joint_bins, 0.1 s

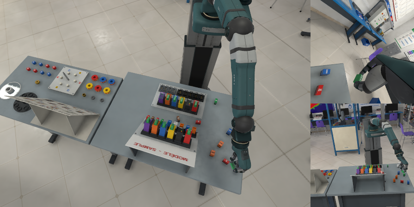R joints -8 78 50 14 -18, 810 108 181, 7 -18 -98, 93 37 0, 11, tips 16 29 124, 15 66 126, 7 45 63. Torso joints 858. Base. Camera 1026 -186 1044, -51 -10 -86, -11 99 -5

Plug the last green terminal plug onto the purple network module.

129 123 137 123 127 0 128 128 128 128 128 128 128 128 128 128 128 128 128
